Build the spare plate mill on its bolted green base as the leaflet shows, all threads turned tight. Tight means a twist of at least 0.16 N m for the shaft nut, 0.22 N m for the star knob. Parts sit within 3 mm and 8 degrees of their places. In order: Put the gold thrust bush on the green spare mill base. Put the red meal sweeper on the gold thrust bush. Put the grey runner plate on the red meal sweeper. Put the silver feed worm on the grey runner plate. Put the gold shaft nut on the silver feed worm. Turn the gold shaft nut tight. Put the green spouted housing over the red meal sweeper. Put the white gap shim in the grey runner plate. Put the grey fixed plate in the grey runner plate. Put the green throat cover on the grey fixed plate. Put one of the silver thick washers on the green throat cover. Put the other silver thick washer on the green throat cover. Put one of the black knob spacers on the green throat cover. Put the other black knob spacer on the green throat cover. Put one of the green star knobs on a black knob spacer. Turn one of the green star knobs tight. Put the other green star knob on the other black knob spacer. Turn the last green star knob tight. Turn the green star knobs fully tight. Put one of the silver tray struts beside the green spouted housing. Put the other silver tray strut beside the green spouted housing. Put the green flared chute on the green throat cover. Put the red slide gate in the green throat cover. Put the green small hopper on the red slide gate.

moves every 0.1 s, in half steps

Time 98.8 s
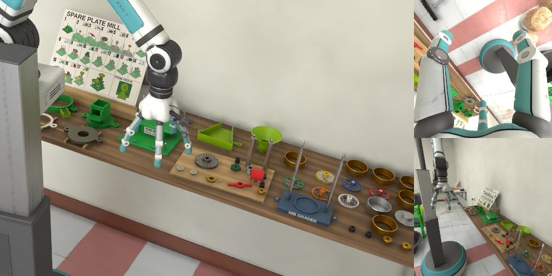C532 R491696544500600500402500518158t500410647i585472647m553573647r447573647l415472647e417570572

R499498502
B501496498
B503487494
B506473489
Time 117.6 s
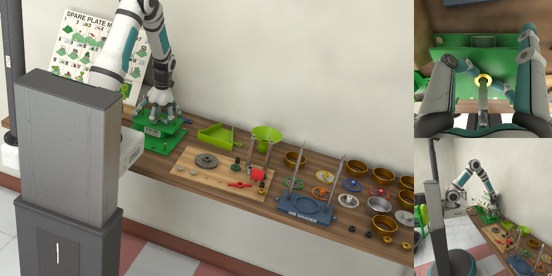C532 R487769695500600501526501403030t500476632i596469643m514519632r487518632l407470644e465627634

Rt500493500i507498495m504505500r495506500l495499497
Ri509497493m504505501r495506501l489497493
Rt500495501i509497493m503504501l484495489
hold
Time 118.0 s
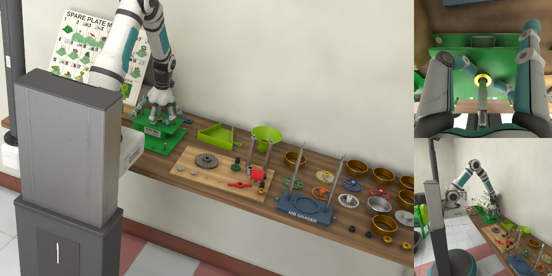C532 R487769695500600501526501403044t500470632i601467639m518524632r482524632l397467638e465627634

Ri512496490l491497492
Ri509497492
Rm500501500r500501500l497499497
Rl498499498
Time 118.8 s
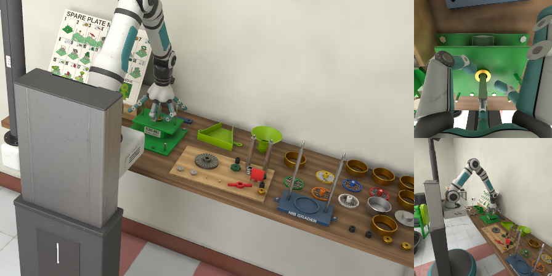C532 R487763695500600501526501403046t500469633i612464629m518525633r482525632l390464632e464624630

R513412485
R522424477
R533446468499502502500
R550464454499504502500
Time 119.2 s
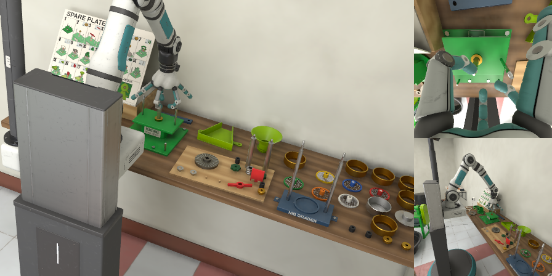C532 R491748690500600501525501403047t500469633i612464629m518525633r482525632l389464631e462617619

R565472440500504500500
R570474431498504499500
R569476432498504499500
R554480446
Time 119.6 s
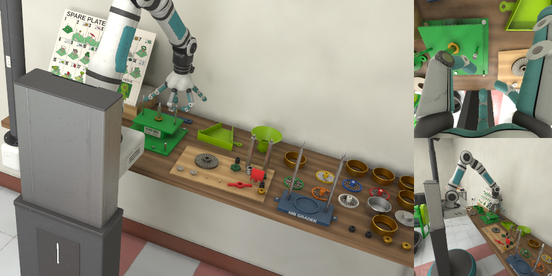C532 R505742677500600501523501403047t500469633i612464629m518525633r482525632l389464631e464614610

R538486464500502500500
R518492482
hold
hold
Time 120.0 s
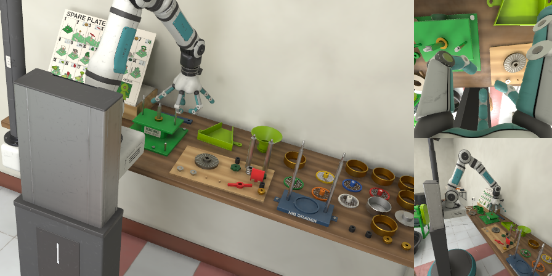C532 R510741672500600501522501402047t500469633i612464629m518525633r482525632l389464631e465613607

hold
hold
Rr499500501
Rt500493506i497501503m504506506r496505506l502501502
Rt500476514i488504509m515520514r485520514l510504508
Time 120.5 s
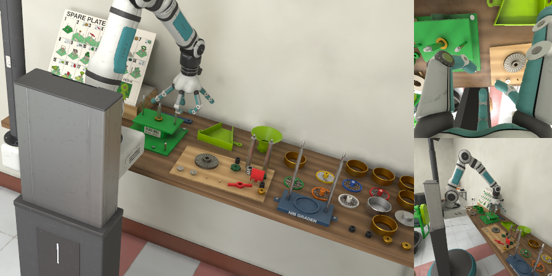C532 R510741672500600501522501402054t500465636i611464631m520528636r480528636l390464632e465613608

Rt500458515i479507515m525534515r475534515l520507513
Rt500455508i477507514m529540508r471540508l523507513
Rt500464500i483505509m522530501r478530501
Rm512516497r488516497
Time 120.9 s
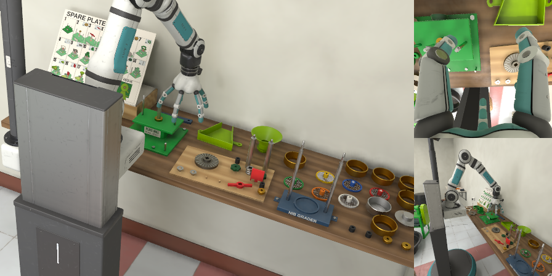C532 R510741672500600501522501402156t500414648i588471646m551570648r449570648l412471645e465613608

Rl503501502
hold
R502500494t500505500i498501500m499499500r501499500l503501501
R512504486t500510500i495502500m497496500r503496500l507502500
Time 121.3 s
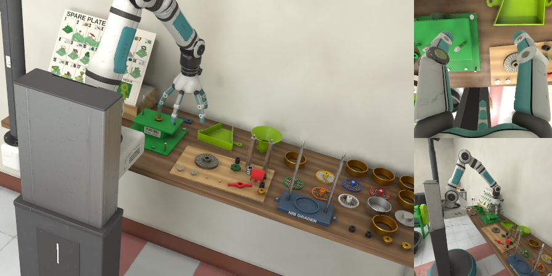C532 R510741672500600501522501402158t500413647i584472647m552572647r448572647l416472647e465613608

R521506479500502500500t500512500i492503500m495493500r505493500l509503500
R526510472t500509500i491503500m494492500r506492500l510504500
R529510469t500507500i490503500m494492500r506492500l510503500
R532510469500502500500t500505500i490503500m494492500r506492500l510504500
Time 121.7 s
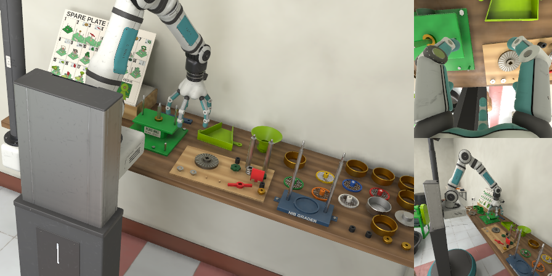C532 R516743666500600501521501402136t500425647i573476647m545562647r455562647l428476647e467613607

R530510471t500504500i490503500m494491500r506491500l510503500
R529512469t500504500i489504500m494491500r506491500l510503500
R529510469498502499500t500506500i489504500m494491500r507491500l510503500
R530510471t500507500i489504500m493491500r507491500l510504500
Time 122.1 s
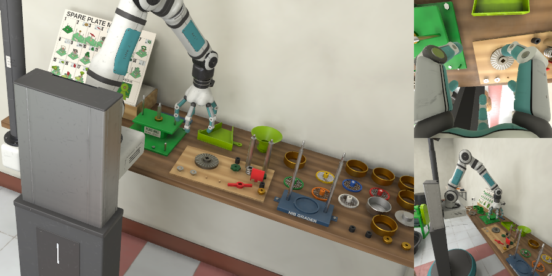C532 R522746660500600500519500402115t500431647i560481647m538551647r462551647l440480647e470614606

R530510471500502500500t500508500i489503500m493491500r507491500l511504500
R529510469t500508500i489503500m493491500r507491500l511504500
R529510469500502500500t500508500i489503500m493491500r507491500l511503500
R529510469t500508500i489504500m493491500r507491500l511503500
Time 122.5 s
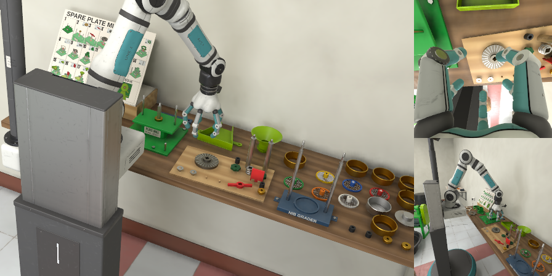C532 R529748654499600501518501402090t500441647i548484647m530541647r470541647l452485647e473615606

R530510471t500508500i489504500m493490500r507490500l511503500
R529510472501502498500t500509500i488504500m493490500r507490500l512504500
R529510469t500510500i488504500m493490500r507490500l512504500
R529512469498502499500t500511500i495502500m497495500r504495500l506502500
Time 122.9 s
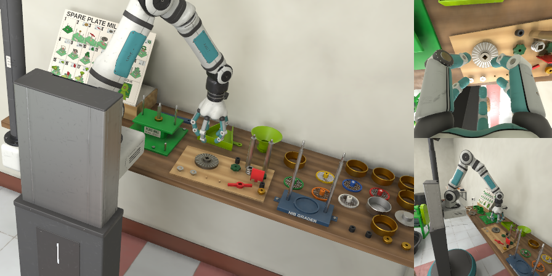C532 R535751648500600501517501401064t500453647i534489647m522530647r478530647l466489647e477616605

R529512469t500511499i495502499m496495499r504495499l505502499
R528510471500502500500t500511499
R528510471t500502499m498498499
R530510471500502500500t500503499i493502498m496494498r504494498l507502498
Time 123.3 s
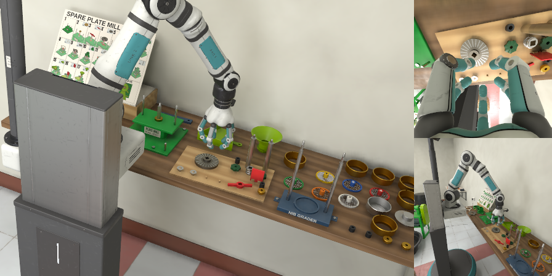C532 R541753642499600501516501401052t500462646i531490646m519526646r481526646l469490646e481617604

R530510471t500501500i499500500m500499500r500499500l501500500
R528510471498502499500t500504501i500500501
R528510471t500503501
R530510471
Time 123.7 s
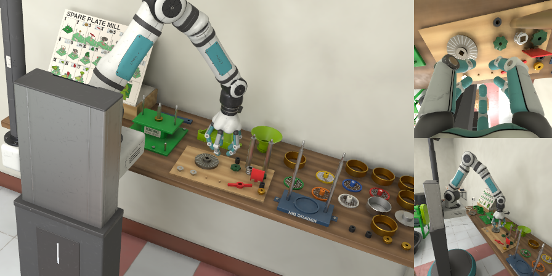C532 R548756636500600500514500401049t500466647i530490647m519525646r481525646l470490646e485619603

R529510469501502498500t500503499i495501499m497496499r503497499l504502499
R528510471t500502500i500500499m500501501r500501501l500500501
R528510471500502500500i501500500
R528510471l498499501
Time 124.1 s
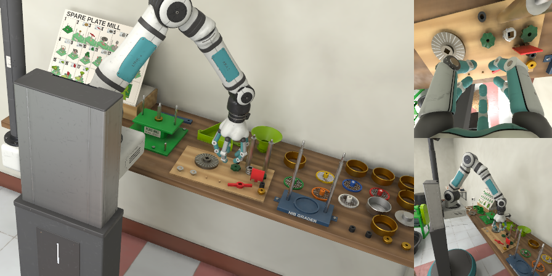C532 R554758630500600501513501401047t500468647i530490646m518525647r482525647l471490647e490621601

R528510471500502500500m501501500r499501500
R529510469
R530510471498502499500
R528510471
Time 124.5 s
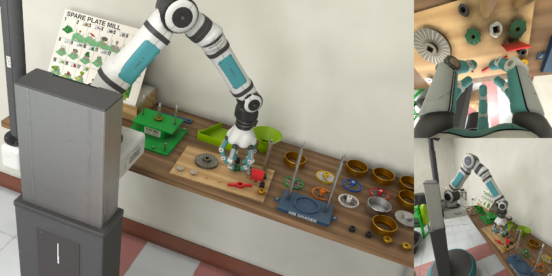C532 R561761624500600500512500401048t500468647i530490647m519526647r481526647l470490647e494624600

R526510472500502500500
R525514474
R522516477
R514516483
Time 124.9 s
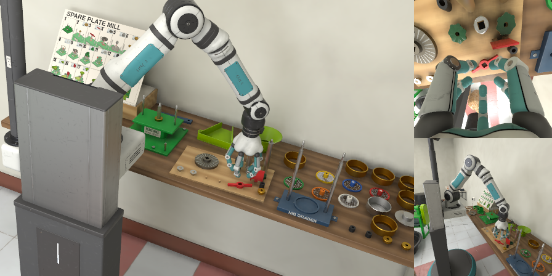C532 R566764619499600500511500401048t500468647i530490647m519526647r481526647l470490647e499627598

R505516491
R500510497
hold
hold
hold
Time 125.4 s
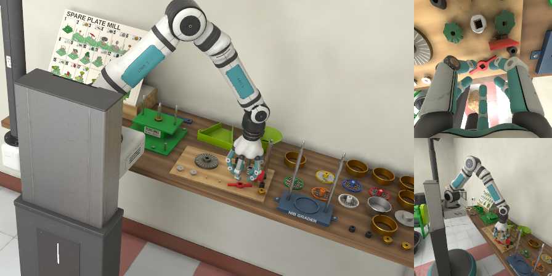C532 R566766618499600500511500401048t500468647i530490647m519526647r481526647l470490647e501628598

hold
R497498500
R496498502
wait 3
R496516499498502499500
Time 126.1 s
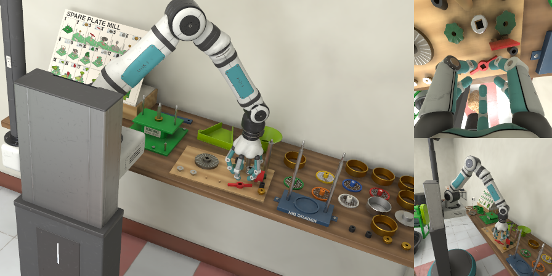C532 R566766618499600500511500401048t500468647i530490647m519526647r481526647l470490647e501628598

R494536498
R494548500
R496548499
R497540500501502498500
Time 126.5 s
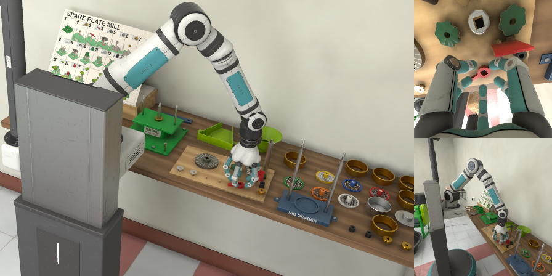C532 R565775618500600499510499401048t500468647i530490647m519526647r481526647l470490647e505633600

R498526499
R498512499
hold
Rt500504500i497501500m498497500r502497500l503501500
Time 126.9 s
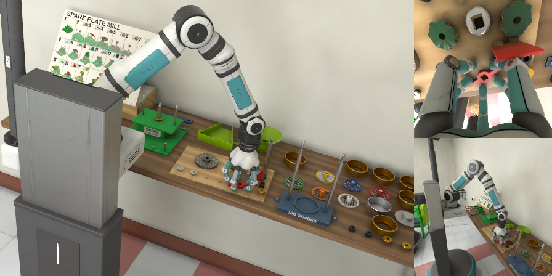C532 R565778619500600500509500400048t500468647i530490647m519526646r481526646l470490646e507634600

Rt500505500i495501500m497496500r503496500l505502500
hold
Rt500506500i495501500m497496500r503496500l505501500
Rt500506500i495502500m497496500r503496500l505501500
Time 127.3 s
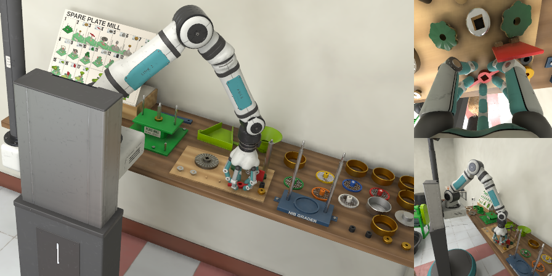C532 R565778619500600501509501400040t500471647i526491647m516522646r484522646l474492646e507634600

Ri495502500m497496500l505501500
Rt500506500i495502500m497496500r503496500l505501500
Rt500506500i495502500m497496500r503496500l505502500
Rt500506500i495502500m500500499r500501500l505502500
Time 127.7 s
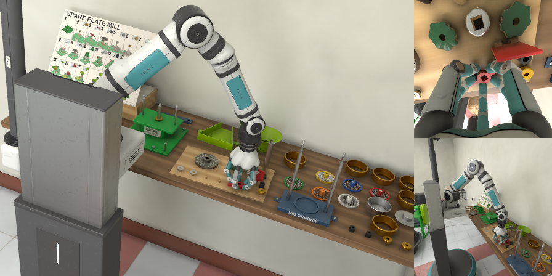C532 R566778619501600501509501400030t500478647i521493647m514519647r486519647l479492647e507634600

Rt500506500i494502500m500501500r500501500l505502500
Rt500506500l505503500
Rt500506500i494503500l505502500
Rt500506500i499501500l501501500
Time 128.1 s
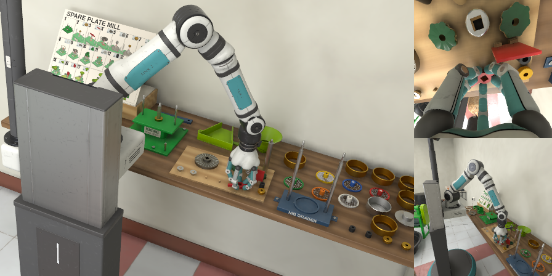C532 R566778619501600500509500400028t500484647i517494648m514521647r486521647l483494647e507634600

Rt500502498i496502498m498496498r502497498l503501498
Rt500505497i492503495m495491496r505492496l508503496
Rt500507495i487504493m492488493r508488494l513504493
Rt500509495i487505493m491488493r508488494
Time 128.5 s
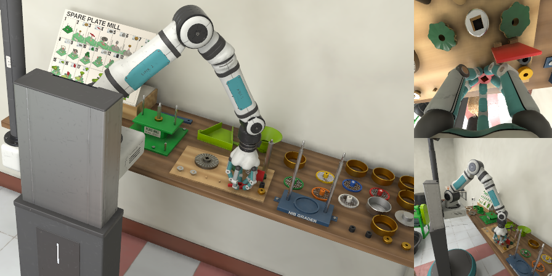C532 R566778619501600500509500400025t500486647i516494647m514520647r486519646l484494646e507634600

Rr508489494
Rm492489494
Rt500508496
hold
R493494499499496502500
R488470505499492502500
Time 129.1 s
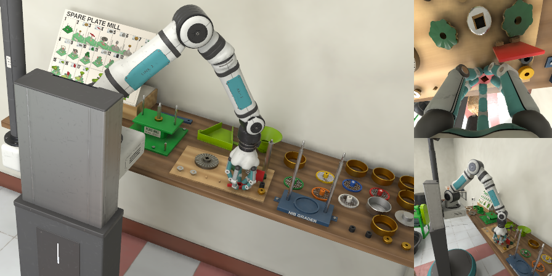C532 R565777619500600500511500401025t500486646i516494647m514519646r486519646l484495646e506634601

R475450520500478500500
R452444541500456500500
R435450557500440500500
R427456567499434502500i488506493m491490494r508490494
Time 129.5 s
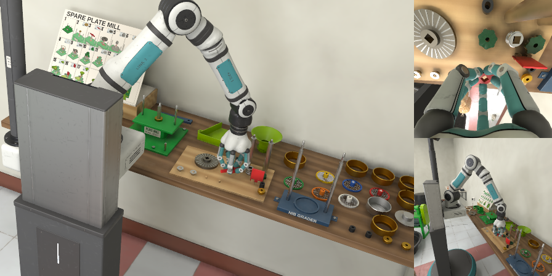C532 R555766628501600500543499410025t500486646i516494647m514519646r486519646l484495646e497626602

R426460565500432503500
R426462565500430503500
R426462565502430501500
R427460567502430501500
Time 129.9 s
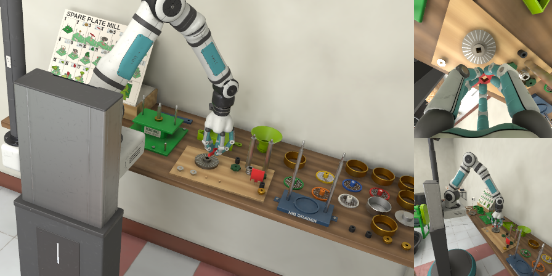C532 R539758643500600499582500443025t500486646i516494647m514520646r486519646l484495646e485620606

R427460567502432501500
R426460565500432503500
R427460564500430503500
R428462565502430501500
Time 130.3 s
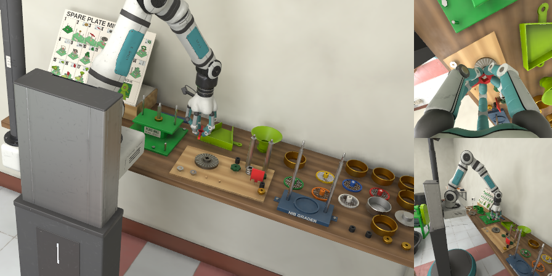C532 R524750658500600499600500491025t500486646i516494647m514520646r486519646l484495646e474616608

R428462565502432501500
R427460567500432503500
R426462565500430503500
R427466567502430501500
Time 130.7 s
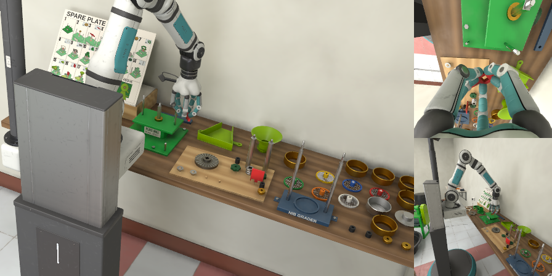C532 R508742672500600499591501542025t500486646i516494647m514520646r486519646l484495646e465614609

R427474567502430501500t500507496i488507493r509491494l511505494
R424484567500428503500
R426494568500428503500
R428500565502430501500
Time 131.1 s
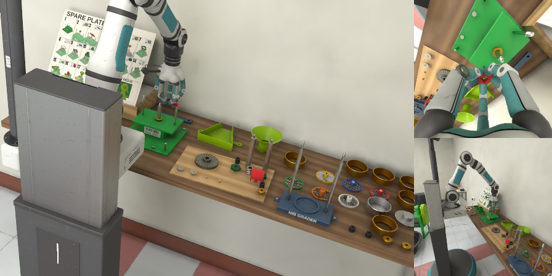C532 R492740687500600498557501582025t500487646i516495647m514520646r486520646l484495646e461614613

R443506551503444503500
R464518530502466501500
R487518512502484501500
R497510503
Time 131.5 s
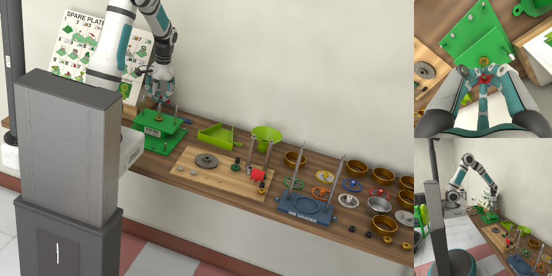C532 R485743694499600499537501593025t500487646i516495647m514520647r486520646l484495646e459617619

hold
R501498496
hold
hold
hold
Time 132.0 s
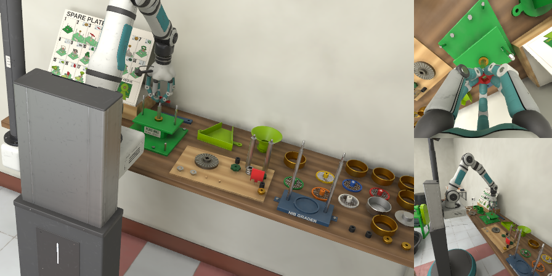C532 R485743694499600499537501593025t500487646i516495647m514520647r486520646l484495646e459617619

R504498495
hold
hold
hold
R503506497503500500500
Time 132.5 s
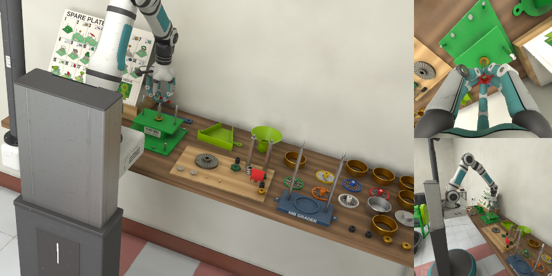C532 R486743693499600499537501593025t500487646i516495647m514520647r486520646l484495646e460616619

R504514498506500500500
R504520498
R503520497503500500500
R500520497
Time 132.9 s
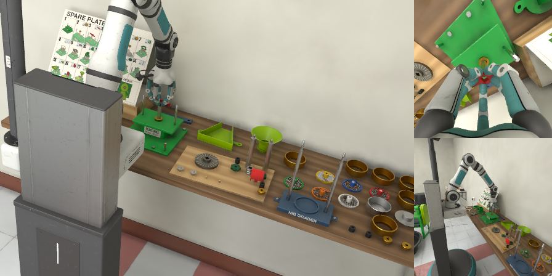C532 R486747693499600502537498593025t500487646i516495647m514520647r486520646l484495646e460617620

R498516496
R500512497
R503506500t500506497i489507493m490489493r509490494l511505494
R503504500
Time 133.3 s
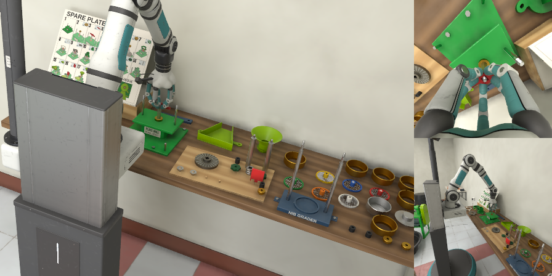C532 R486750693499600502537498593025t500487646i516495647m513520646r486520646l484495646e461618622

R501504498
R501504498
hold
hold
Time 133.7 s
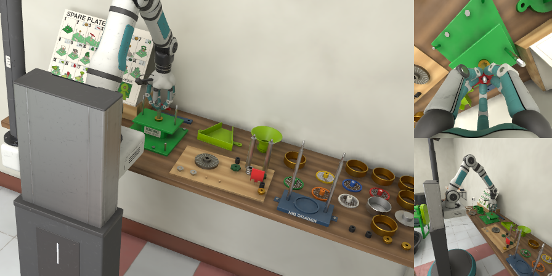C532 R486751693499600502537498593025t500486646i516495646m513520646r486520646l484495646e461618622

hold
R501516498
R501534498
R501548498
R500550497
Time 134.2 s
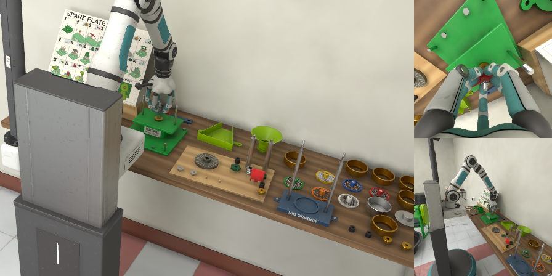C532 R486757693499600502537498593025t500486646i516495646m513520646r486520646l484495646e463621626

R500538497
R501522498t500504498i492505495m493491495r507492495l508504495
R501508498t500501500i497502499m498497499r503497499l503501499
Rt500499500i501500500m500501500r500501500l499500500
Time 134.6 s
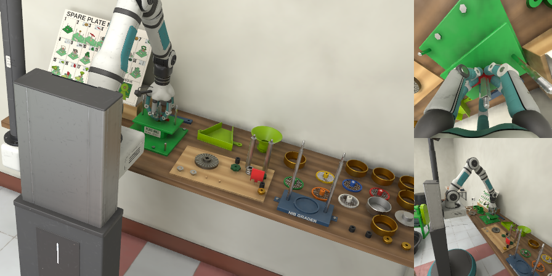C532 R486763693499600502537498593026t500486646i516494647m514520647r486520646l484495646e464623629

Rm500501500
Rr499501500l499500500
Rt500499500i501500500m500501500l499500500
Rt500497500i503499500m502503500r498502500l497499500
Rt500490499i508498499m505506499r496505499l492498499
Rt500487500i511497500m506507500r494508500l490497500
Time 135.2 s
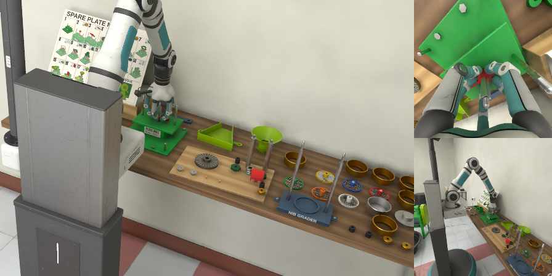C532 R486763694499600502537498593034t500481646i520493647m516524647r484523646l480493646e464623630

Rt500486500i512497500m507508500r493509500l489497500
hold
Rm502502500r498503500l495498500
Rr500500501
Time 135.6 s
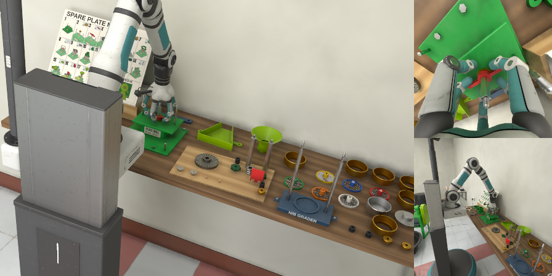C532 R486763694499600502537498593056t500468646i531490647m522531647r478531647l470490646e464623629

Rm499498500r501498500
hold
Rm498497500r502498500
Rr502498500
R500494497m498498500r502497500
R501472496r501498500
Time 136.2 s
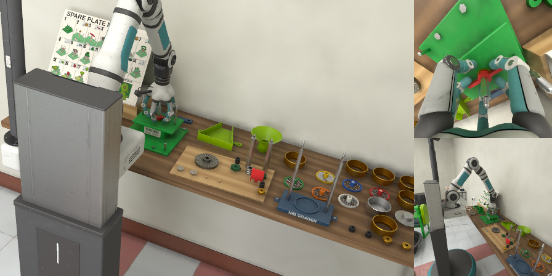C532 R486763693499600502537498593051t500467646i532490647m520528647r480528647l469490646e464623629

R504446495t500501500i498500500m499499500l501501500
R511420491t500504500i495501500m498496500r503496500l504502500
R517406483m497496500r503496500
R535416469500502500500t500501499i498501499m499498499r502498499l502500499
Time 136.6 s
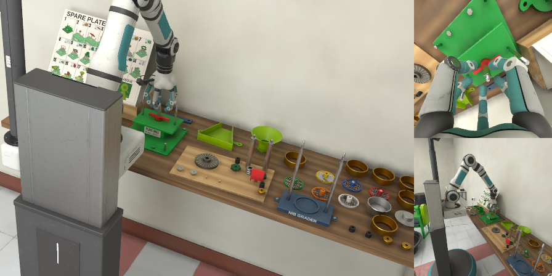C532 R488748692500600503537498593045t500470646i528491647m518525647r482525647l471491646e461617619

R553438453t500504498i494502497m496494497r504494497l506502497
R568466440497502500500t500500501i499500500m500499500r501499500l501500500
R577490432497504500500t500503500i496502499m497496499r503496499l504501499
R578514430498504499500t500505499i493502498m495494498r504494498l507502498
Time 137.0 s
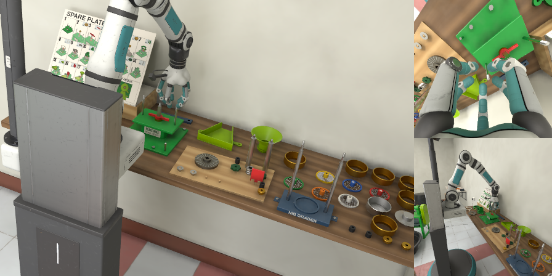C532 R501739680499600502539499592038t500472646i525492646m516522646r484522646l474492645e462613610

R574530432498504499500t500500501i501500501m500501501r499501501l499500501
R573540433t500498501
R574544435498502499500
R572544435498502499500
